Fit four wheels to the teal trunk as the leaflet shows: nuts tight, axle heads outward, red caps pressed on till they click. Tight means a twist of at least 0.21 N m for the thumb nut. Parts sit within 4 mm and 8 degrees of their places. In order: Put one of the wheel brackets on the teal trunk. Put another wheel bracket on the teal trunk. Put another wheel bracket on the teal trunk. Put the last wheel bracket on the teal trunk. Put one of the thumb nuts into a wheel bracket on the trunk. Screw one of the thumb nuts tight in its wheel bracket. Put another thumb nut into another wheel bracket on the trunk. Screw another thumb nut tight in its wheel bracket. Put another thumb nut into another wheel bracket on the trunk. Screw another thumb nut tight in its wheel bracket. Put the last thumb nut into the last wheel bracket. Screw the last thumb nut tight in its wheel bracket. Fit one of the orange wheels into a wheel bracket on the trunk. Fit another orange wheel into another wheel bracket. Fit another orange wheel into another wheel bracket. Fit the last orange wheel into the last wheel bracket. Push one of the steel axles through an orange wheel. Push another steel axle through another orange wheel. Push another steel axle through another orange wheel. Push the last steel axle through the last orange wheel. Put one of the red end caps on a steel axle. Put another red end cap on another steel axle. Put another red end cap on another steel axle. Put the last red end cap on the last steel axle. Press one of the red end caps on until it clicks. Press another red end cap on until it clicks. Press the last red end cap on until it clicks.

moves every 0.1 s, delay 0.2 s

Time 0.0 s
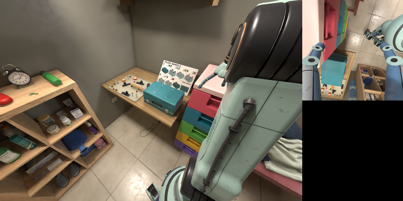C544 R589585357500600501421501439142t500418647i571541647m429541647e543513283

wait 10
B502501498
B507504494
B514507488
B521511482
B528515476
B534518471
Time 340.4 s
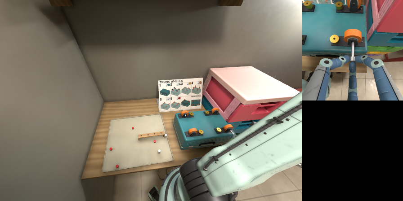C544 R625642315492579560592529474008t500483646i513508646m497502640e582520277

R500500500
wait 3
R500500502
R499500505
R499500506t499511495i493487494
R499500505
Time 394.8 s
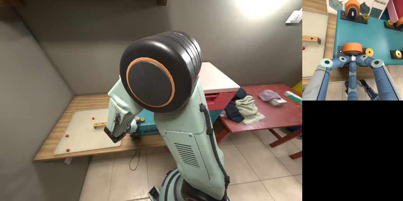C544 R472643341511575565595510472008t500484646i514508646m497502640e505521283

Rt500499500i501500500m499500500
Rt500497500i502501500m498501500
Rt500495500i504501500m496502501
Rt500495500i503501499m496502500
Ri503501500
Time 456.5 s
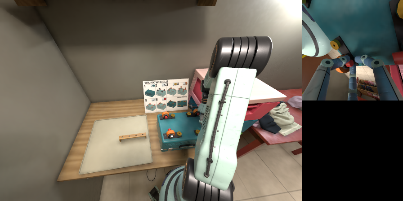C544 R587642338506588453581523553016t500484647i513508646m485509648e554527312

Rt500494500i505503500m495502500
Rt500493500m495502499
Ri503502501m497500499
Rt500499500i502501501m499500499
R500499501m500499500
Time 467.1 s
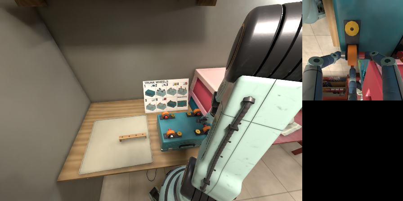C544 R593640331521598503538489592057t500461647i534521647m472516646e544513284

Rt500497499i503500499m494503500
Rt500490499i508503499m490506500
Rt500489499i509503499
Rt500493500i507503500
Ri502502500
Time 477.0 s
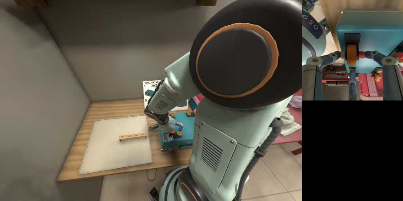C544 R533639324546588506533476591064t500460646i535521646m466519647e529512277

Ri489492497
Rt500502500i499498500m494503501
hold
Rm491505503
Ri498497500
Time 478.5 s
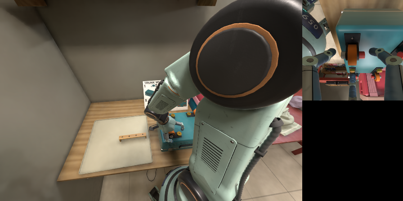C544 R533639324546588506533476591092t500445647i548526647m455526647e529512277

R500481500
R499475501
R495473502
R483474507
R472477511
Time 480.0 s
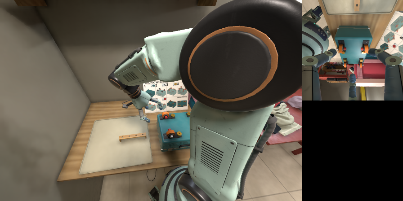C544 R500607336547588506533477591090t500447646i546526647m454526647e526513277

R500500500
hold
hold
hold
hold
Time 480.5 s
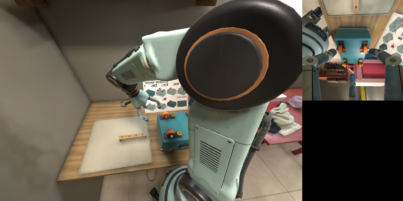C544 R499606337546588506533477591090t500447646i546526647m454526647e525513278

hold
hold
hold
hold
hold
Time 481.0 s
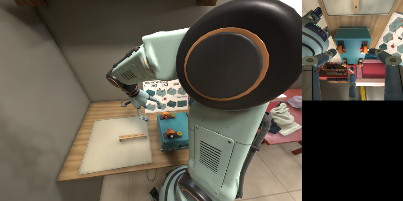C544 R499606337546588506533477591090t500447646i546526647m454526647e525513278

done
